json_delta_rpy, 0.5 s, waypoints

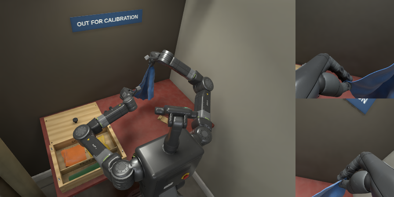R 576 -233 1305, 33 1 -94, 90 -30 32, 0, tips 14 39 126, 24 47 125, 6 51 126, -10 43 56, -22 42 51. L 549 -81 1129, 41 -67 -61, -90 -40 -16, 0, tips 15 -36 126, 25 -49 125, 8 -50 127, -10 -43 56, -22 -41 51. Base. Camera -318 369 2026, 59 -41 -69, -49 -87 9

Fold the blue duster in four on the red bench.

{"right": {"position": {"x": 6.6, "y": -0.4, "z": -23.9}, "rotation": {"roll": 3.8, "pitch": 1.4, "yaw": 5.7}, "thumb": {"thumb_x": 2.6, "thumb_y": 19.6, "thumb_z": -6.6}, "index": {"index_x": -2.5, "index_y": -7.1, "index_z": -2.7}, "middle": {"middle_x": -0.6, "middle_y": -7.9, "middle_z": -4.1}, "ring": {"ring_x": -0.2, "ring_y": 0.3, "ring_z": -0.3}, "little": {"little_x": 0.6, "little_y": -0.4, "little_z": 0.7}}, "left": {"position": {"x": 11.4, "y": 23.5, "z": 5.9}, "rotation": {"roll": 10.5, "pitch": 1.6, "yaw": -5.1}, "thumb": {"thumb_x": 1.1, "thumb_y": -20.6, "thumb_z": -7.1}, "index": {"index_x": -3.2, "index_y": 7.8, "index_z": -2.6}, "middle": {"middle_x": -2.2, "middle_y": 9.9, "middle_z": -5.3}, "ring": {"ring_x": -0.6, "ring_y": 0.4, "ring_z": 0.2}, "little": {"little_x": 0.4, "little_y": 0.0, "little_z": 0.1}}, "base": {"forward": 0.1, "left": -0.1, "turn_left": 0.0}}
